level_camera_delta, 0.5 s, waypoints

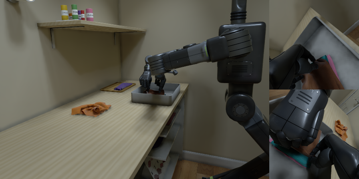R 87 340 1365, 2 100 0, -38 0 -92, 0, tips 15 33 125, 18 47 124, 6 45 63, -10 43 56, -22 42 51. L 170 340 1334, -19 98 8, -38 0 -93, 0, tips 14 -43 125, 16 -58 126, 6 -45 63, -10 -43 56, -22 -41 51. Base. Camera 1191, 0 24 97, 100 2 0

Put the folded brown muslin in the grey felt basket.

R500501501500500500500t503531487i505474485m500500501r500500500l501499500 L500501501500500500500t504469485i505530485m500500500r500500500l500500500 B500500500
